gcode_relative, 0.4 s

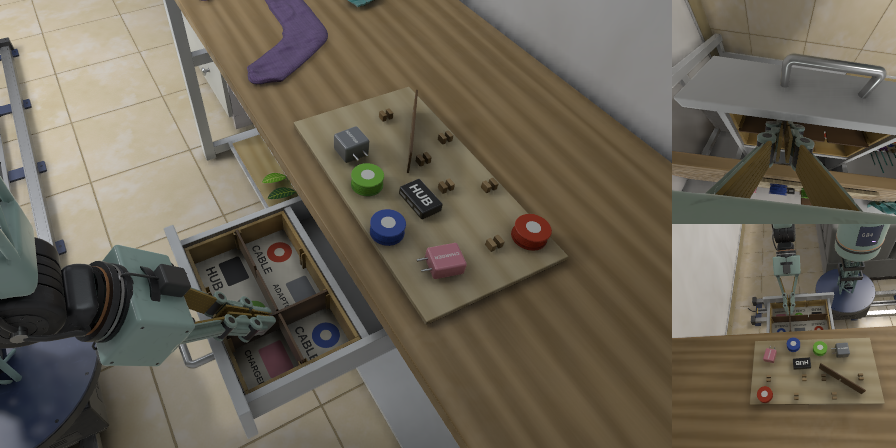R 569 -465 58, 67 -1 -74, 1 100 0, 3. Base. Camera 495 -850 755, 30 55 -78, 88 -47 0

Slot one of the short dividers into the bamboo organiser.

G91 G1 X0.0 Y0.0 Z2.0 A0.0 B0.0 C0.0 S26.0
